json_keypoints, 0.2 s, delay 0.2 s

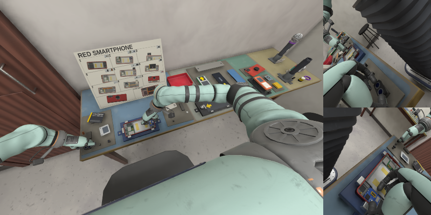R 350 -74 21, -2 -14 -99, 1 99 -14, 15, tips 14 21 91, 14 59 91, 5 38 53. L 331 246 12, -1 1 -100, 15 99 1, 15, tips 14 -20 90, 14 -59 91, 5 -36 60. Base. Head -20 54. Camera 92 -24 585, 49 -20 -85, -34 -94 2
{"right": {"points": [352.6, -56.7, 139.5, 350.3, -90.8, 23.2, 350.5, -56.4, 18.3], "thumb": [14.3, 21.0, 90.5], "index": [14.5, 59.1, 91.4], "middle": [5.2, 37.5, 52.9]}, "left": {"points": [332.4, 245.1, 132.1, 333.9, 263.1, 12.2, 328.7, 228.6, 12.0], "thumb": [13.9, -20.1, 90.2], "index": [14.1, -58.7, 90.7], "middle": [5.3, -36.4, 59.6]}, "base": [0.0, 0.0, 0.000], "head": [-0.351, 0.951]}

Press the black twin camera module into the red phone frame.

{"right": {"points": [352.3, -56.9, 144.2, 350.1, -91.7, 27.9, 350.3, -55.7, 22.8], "thumb": [13.3, 19.9, 90.4], "index": [14.6, 58.8, 91.4], "middle": [5.2, 36.5, 57.4]}, "left": {"points": [332.4, 245.1, 132.1, 332.8, 255.8, 12.2, 329.8, 236.0, 12.0], "thumb": [13.9, -24.1, 89.2], "index": [14.1, -56.0, 89.8], "middle": [5.3, -36.4, 55.6]}, "base": [-0.1, -0.1, 0.000]}
